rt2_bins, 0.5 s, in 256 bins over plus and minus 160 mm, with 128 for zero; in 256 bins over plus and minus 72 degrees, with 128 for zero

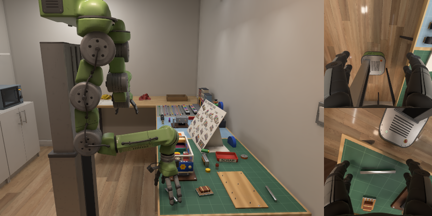R 323 -157 836, 0 0 -100, -42 91 0, 126, tips 19 -74 146, 18 74 147, -18 73 146, -18 -74 146. L 68 549 1005, 0 -1 -100, 100 1 0, 126, tips 18 74 147, 18 -74 147, -18 -74 147, -18 74 147. Base. Camera 273 -978 1407, 3 97 -24, 100 -3 0

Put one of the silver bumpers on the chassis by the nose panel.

0 128 128 115 128 128 128 0 128 128 128 128 128 128 128 128 128 128 128 128 128 128 128 128 128 128 0 128 128 128 128 128 128 128 128 128 128 128 128 128 128 128
